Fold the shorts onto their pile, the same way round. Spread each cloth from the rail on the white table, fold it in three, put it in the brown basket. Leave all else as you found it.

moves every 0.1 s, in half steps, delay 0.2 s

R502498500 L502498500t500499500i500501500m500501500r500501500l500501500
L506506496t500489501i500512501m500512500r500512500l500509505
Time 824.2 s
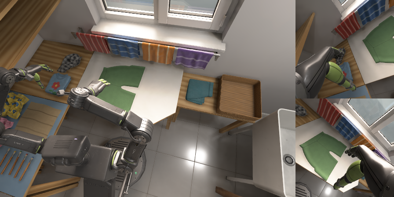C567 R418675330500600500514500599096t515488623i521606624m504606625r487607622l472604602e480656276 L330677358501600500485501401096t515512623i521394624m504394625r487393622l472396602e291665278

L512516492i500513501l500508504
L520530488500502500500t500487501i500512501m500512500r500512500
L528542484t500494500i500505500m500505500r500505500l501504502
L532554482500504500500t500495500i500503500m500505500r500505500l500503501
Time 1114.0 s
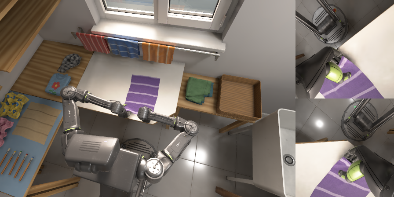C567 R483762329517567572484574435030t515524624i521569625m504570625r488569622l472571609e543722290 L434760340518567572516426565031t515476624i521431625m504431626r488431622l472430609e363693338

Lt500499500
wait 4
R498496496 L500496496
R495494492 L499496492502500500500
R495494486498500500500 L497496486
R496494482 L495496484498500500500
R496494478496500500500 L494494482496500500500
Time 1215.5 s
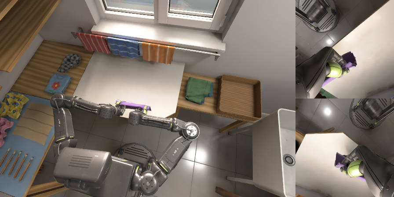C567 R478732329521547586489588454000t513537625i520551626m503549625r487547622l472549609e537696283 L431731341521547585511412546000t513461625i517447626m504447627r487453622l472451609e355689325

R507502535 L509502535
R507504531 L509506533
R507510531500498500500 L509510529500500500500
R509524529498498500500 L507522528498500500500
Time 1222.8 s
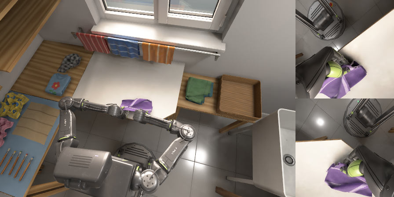C567 R477761327518564574485577437000t513537625i520551626m503549625r487547622l472549609e536712282 L431760338518564574515423563000t515461625i524448626m504446626r487449622l472448610e356704325

L500494500m500494500r500494500l501494499
R497498494 L500494496t500503500i499498500m500499500
R497498490 L497496490i500501500
R497498490 L497498488
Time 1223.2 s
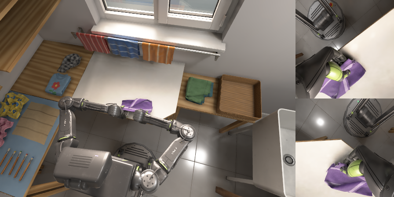C567 R477761327518564574485577437000t513537625i520551626m503549625r487547622l472549609e536712282 L431759338518564574515423562020t515470624i520436625m504436625r487437622l472435609e356704325

R499498490 L497500488
R497498488 L497500488
R497498488 L497498490
R497498490 L497498490
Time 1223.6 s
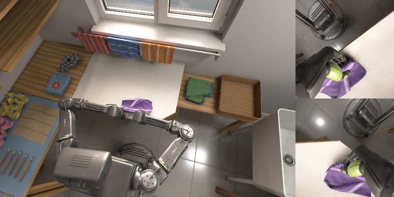C567 R476761325518564574485577437000t513537625i520551626m503549625r487547622l472549609e536712281 L430759336518564574515423562018t515470624i521437625m504437625r487436622l473434609e356704325

R499500490 L497498490
hold
hold
hold
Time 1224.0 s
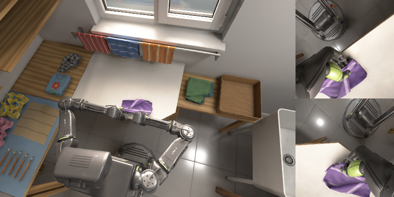C567 R476762323518564574485577437000t513537625i520551626m503549625r487547622l472549609e537712281 L430759335518564574515423562018t515470624i521437625m504437625r487436622l473434609e356704325

hold
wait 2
L504496498496500502500t500503500i500497500m500497500r500497500l500497500
L506496497492500503500
L508498499490500503500
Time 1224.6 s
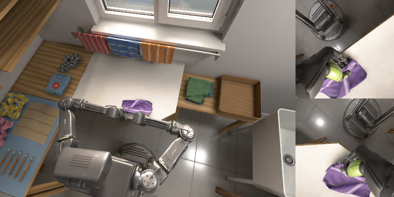C567 R476762323518564574485577437000t513537625i520551626m503549625r487547622l472549609e537712281 L430759334518565574515424563019t515470624i521436625m504436625r487436622l473433609e356704325

L510498501486500503500
L512498501482500506500
L512498503480500506500
L511500505480500504500
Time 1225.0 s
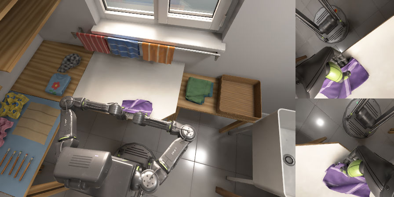C567 R476762323518564574485577437000t513537625i520551626m503549625r487547622l472549609e537712281 L432759335516573566518432571024t515473624i521434625m504434625r487433622l473431609e359704326

L509502505482500504500
L507502505482500506500
L507504505484500505500
L505504506488500503500
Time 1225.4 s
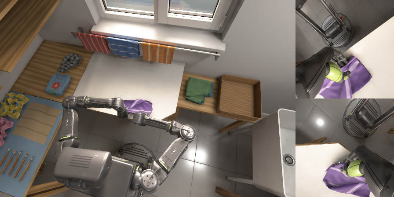C567 R476762323518564574485577437000t513537625i520551626m503549625r487547622l472549609e537712281 L434760336513583555520444580024t515473624i521434625m504434625r487433622l473431609e363704327

L502502504492500501500
L500500502496500500500
hold
hold
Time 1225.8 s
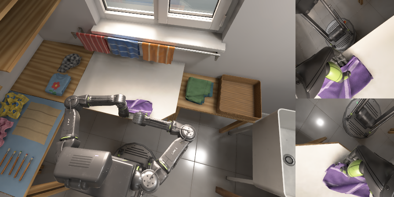C567 R476762323518564574485577437000t513537625i520551626m503549625r487547622l472549609e537712281 L435761337512586549521450584024t515473624i521434625m504434625r487433622l473431609e365705327

L502500496t500495500i500504500m500505500r500505500l500505500e504494502
Re502492502 L503500494500498500500
L503498494i500505500m500505500r500505500
L503500492t500496500i500505500m500505500r500506500l500504500
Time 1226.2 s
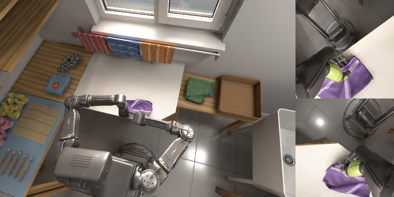C567 R476762323518564574485577437000t513537625i520551626m503549625r487547622l472549609e537712281 L435761336511587549520450584018t515469624i521437625m504437625r487437622l473435609e365705327

L501502492i500505500m500505500r500505500l500504500
L499502492t500497500i500505500m500505500r500506500l500504500
L497502492t500496500i500505500m500505500r500506500l500504500
L497502494i500505500m500505500r500506500l500504500
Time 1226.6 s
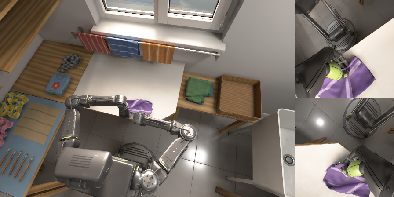C567 R476762323518564574485577437000t513537625i520551626m503549625r487547622l472549609e537711281 L436762335511587549520450584008t515466624i521442625m504443625r487443622l473439609e366705327

L498500496t500496500i500505500m500506500r500506500l500504500
Lt500496500i500506500m500506500r500506500l500504500
L500498498t500496500i500506499m500506499l500504500
Lt500495500i500506499l500504500
